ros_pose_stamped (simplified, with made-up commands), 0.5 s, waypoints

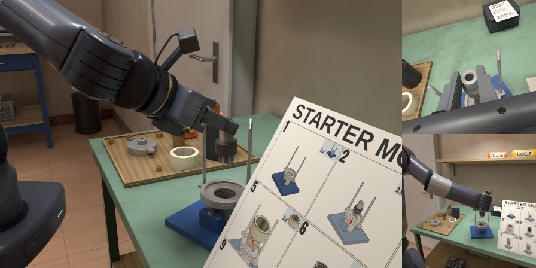R 561 -80 195, 68 53 -51, 61 -80 -1, 24. Camera 577 -656 394, -9 93 -35, 100 9 -1
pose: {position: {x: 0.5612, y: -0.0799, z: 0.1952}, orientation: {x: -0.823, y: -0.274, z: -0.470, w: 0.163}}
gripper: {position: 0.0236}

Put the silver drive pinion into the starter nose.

pose: {position: {x: 0.5604, y: -0.0796, z: 0.1370}, orientation: {x: -0.828, y: -0.276, z: -0.461, w: 0.159}}
gripper: {position: 0.0000}
